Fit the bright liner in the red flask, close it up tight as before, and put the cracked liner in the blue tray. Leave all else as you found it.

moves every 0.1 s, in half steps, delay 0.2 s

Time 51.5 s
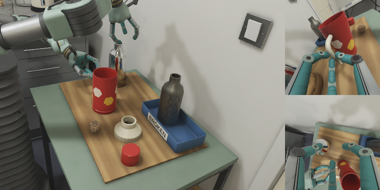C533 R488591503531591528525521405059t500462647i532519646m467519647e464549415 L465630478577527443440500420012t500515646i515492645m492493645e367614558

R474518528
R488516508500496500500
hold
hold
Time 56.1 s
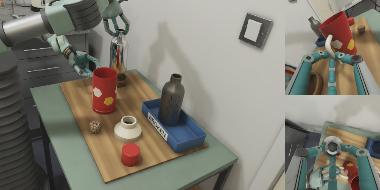C533 R484585506530591529528521406031t500472646i525515646m489507645e461545420 L465630478577527443440500420013t500515646i515492645m492493645e367614558

R485388428498506500500
R481410404498506502500i489491495
R479432390498506502500
R477452378498506502500
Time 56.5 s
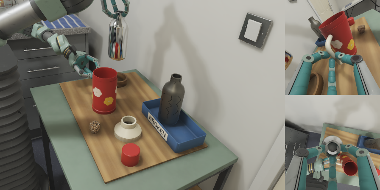C533 R482565496531591527524520405031t500472646i525515646m489507645e457533412 L465630478577527443440500420013t500515646i515492645m492493645e367614558

R477462372
R475468370498506502500
R473470372498506502500
R475482382498506502500t500510496m509495495
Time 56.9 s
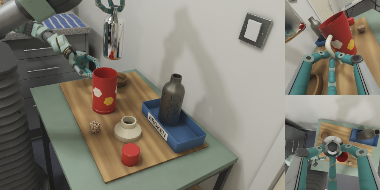C533 R478558471530592526521520404031t500472646i525515646m489507645e455530393 L465630478577528443440500420013t500515646i515492645m492493645e367614558

R479496400498504500500
R483514428498504500500
R490524460
R494524484
